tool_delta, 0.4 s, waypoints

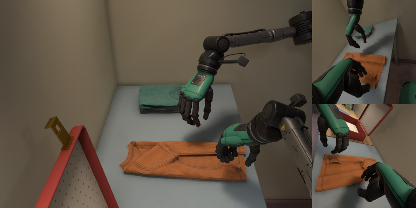R 106 545 787, 6 100 -6, -70 0 -71, 29, tips 15 25 124, 21 68 125, 4 69 125, -13 70 122, -28 72 109. L 189 558 625, 8 99 7, 67 0 -74, 27, tips 15 -26 124, 21 -68 125, 4 -68 125, -12 -69 122, -28 -71 110. Base. Camera 630, -3 53 85, 100 5 0

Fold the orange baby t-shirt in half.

R575473523493504532501t500500500m500500500r500499500l501499500 L504496510505504485499t500500500i500500500m500500500r500500500l500500500 B500500500
